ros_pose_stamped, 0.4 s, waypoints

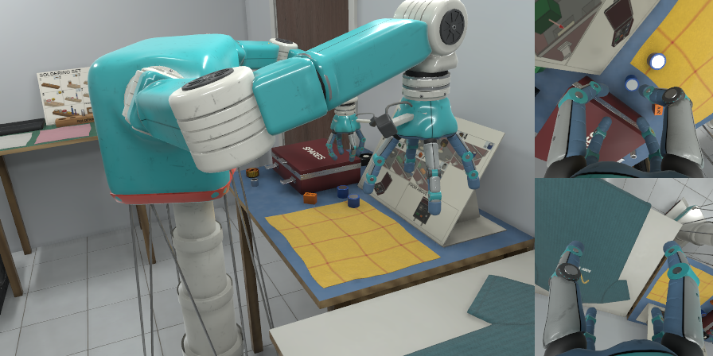R 438 -416 344, 0 0 -100, 0 100 0, 126, tips 0 -73 123, 72 0 123, 0 72 123, -72 0 123. L 405 315 132, 2 1 -100, 32 -95 0, 58, tips 0 36 123, 36 0 124, 0 -35 123, -36 0 123. Base. Camera 275 -1046 620, -8 92 -37, 100 5 -7
right_pose: {position: {x: 0.4380, y: -0.4163, z: 0.3438}, orientation: {x: 0.000, y: -1.000, z: 0.001, w: 0.001}}
right_gripper: {position: 0.1261}
right_thumb: {thumb_x: 0.0000, thumb_y: -0.0726, thumb_z: 0.1232}
right_index: {index_x: 0.0724, index_y: 0.0000, index_z: 0.1233}
right_middle: {middle_x: 0.0000, middle_y: 0.0724, middle_z: 0.1233}
right_ring: {ring_x: -0.0724, ring_y: 0.0000, ring_z: 0.1233}
left_pose: {position: {x: 0.4049, y: 0.3152, z: 0.1324}, orientation: {x: -0.987, y: -0.162, z: -0.009, w: 0.002}}
left_gripper: {position: 0.0575}
left_thumb: {thumb_x: 0.0000, thumb_y: 0.0357, thumb_z: 0.1231}
left_index: {index_x: 0.0360, index_y: 0.0000, index_z: 0.1236}
left_middle: {middle_x: 0.0000, middle_y: -0.0352, middle_z: 0.1235}
left_ring: {ring_x: -0.0359, ring_y: 0.0000, ring_z: 0.1232}
base: {forward: 0.0000, left: 0.0000, turn_left: 0.000}

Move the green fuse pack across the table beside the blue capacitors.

left_pose: {position: {x: 0.3986, y: 0.3588, z: 0.1326}, orientation: {x: -0.929, y: -0.370, z: -0.015, w: -0.003}}
left_gripper: {position: 0.0573}
left_thumb: {thumb_x: 0.0000, thumb_y: 0.0352, thumb_z: 0.1230}
left_index: {index_x: 0.0361, index_y: 0.0000, index_z: 0.1235}
left_middle: {middle_x: 0.0000, middle_y: -0.0362, middle_z: 0.1234}
left_ring: {ring_x: -0.0361, ring_y: 0.0000, ring_z: 0.1231}
